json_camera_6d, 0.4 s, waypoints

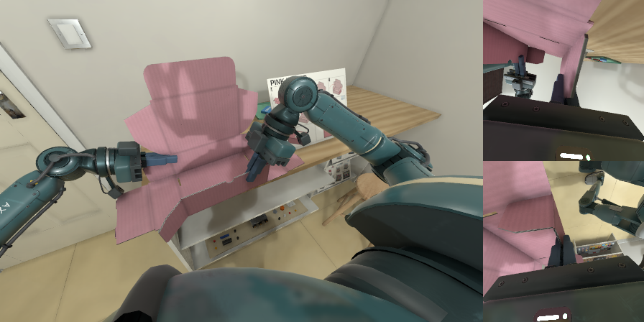R 22 37 404, -41 80 44, 47 60 -65, 3. L -190 -8 442, 85 -7 51, -46 -57 68, 2. Base. Head -25 42. Camera 1242, 0 -74 -67
{"right": {"position": [0.022, 0.037, 0.404], "rotation": [0.783, 0.064, 0.618, 0.466, 0.597, -0.653], "gripper": 0.003}, "left": {"position": [-0.190, -0.008, 0.442], "rotation": [-0.244, 0.816, 0.524, -0.458, -0.573, 0.679], "gripper": 0.002}, "base": [0.000, 0.000, 0.000], "head": [-0.437, 0.732]}

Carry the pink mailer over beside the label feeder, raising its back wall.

{"right": {"position": [-0.046, 0.093, 0.423], "rotation": [0.797, 0.086, 0.598, 0.437, 0.602, -0.669], "gripper": 0.000}, "left": {"position": [-0.257, 0.044, 0.469], "rotation": [-0.257, 0.808, 0.530, -0.429, -0.587, 0.687], "gripper": 0.000}, "base": [0.000, 0.000, 0.000], "head": [-0.436, 0.732]}
